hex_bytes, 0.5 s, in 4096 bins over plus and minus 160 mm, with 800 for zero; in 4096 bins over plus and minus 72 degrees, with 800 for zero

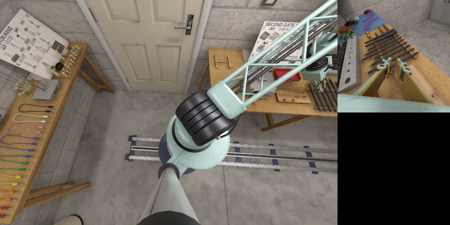R 1034 712 461, 73 64 -23, -53 33 -78, 19. Base. Head -45 69. Camera 1627, 0 93 36, 100 0 0

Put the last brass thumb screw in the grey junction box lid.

6807658E88F87AA4CDE48800800800800800
